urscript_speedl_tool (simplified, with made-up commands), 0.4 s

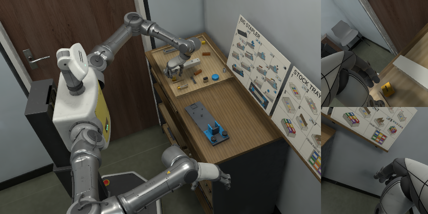R 29 1174 694, 0 100 0, 100 0 8, 104, tips 9 -10 133, 25 112 135, 7 113 135, -11 113 131. L -92 1368 1536, -1 100 0, 100 0 10, 35, tips 14 -25 134, 25 -76 135, 7 -76 135, -11 -43 71. Base. Camera 1428, -10 72 68, 99 13 0

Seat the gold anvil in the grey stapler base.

right: speedl(in_tool([0.000, 0.000, 0.000, 0.00, 0.00, 0.00]), a=5)
right: rq_move(0)
right: set_thumb([0.000, 0.000, 0.000])
right: set_index([0.000, 0.000, 0.000])
right: set_middle([0.000, 0.000, 0.000])
right: set_ring([0.000, 0.000, 0.000])
left: speedl(in_tool([0.039, -0.027, 0.054, -0.02, 0.00, 0.00]), a=5)
left: rq_move(168)
left: set_thumb([0.000, 0.000, 0.000])
left: set_index([0.000, 0.000, 0.000])
left: set_middle([0.000, 0.000, 0.000])
left: set_ring([0.000, 0.000, 0.000])
set_base([0.000, 0.000, 0.000])
